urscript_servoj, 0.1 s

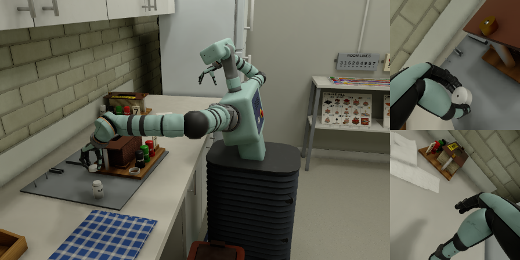R joints -30 83 88 134 137 -111 70, 326 -392 193, 0 0 -100, 100 0 0, 81, tips 13 -10 103, 18 89 104, 3 90 105. L joints 119 115 -109 88 126 -58 6, 501 568 98, 0 0 -100, -100 2 0, 29, tips 12 -18 104, 20 -60 106, 5 -60 105. Torso joints 147. Base. Camera -150 1392 640, 28 -88 -38, -95 -30 -1
servoj([-0.5240, 1.4450, 1.5283, 2.3305, 2.3875, -1.9428, 1.2156]) # right
rq_move(0) # right
set_thumb([0.013, -0.010, 0.103]) # right
set_index([0.018, 0.089, 0.104]) # right
set_middle([0.003, 0.090, 0.105]) # right
servoj([2.0691, 2.0069, -1.9063, 1.5407, 2.1997, -1.0201, 0.1046]) # left
rq_move(163) # left
set_thumb([0.012, -0.018, 0.104]) # left
set_index([0.020, -0.060, 0.106]) # left
set_middle([0.005, -0.060, 0.105]) # left
set_torso([0.147])
set_base([0.000, 0.000, 0.0000])

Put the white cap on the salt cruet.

servoj([-0.5240, 1.4471, 1.5299, 2.3292, 2.3887, -1.9436, 1.2167]) # right
servoj([2.1676, 2.0951, -1.9449, 1.5545, 2.0977, -1.0974, 0.2617]) # left
rq_move(210) # left
set_thumb([0.012, -0.022, 0.103]) # left
set_index([0.020, -0.058, 0.105]) # left
set_middle([0.005, -0.057, 0.104]) # left
set_base([0.000, 0.000, 0.0001])
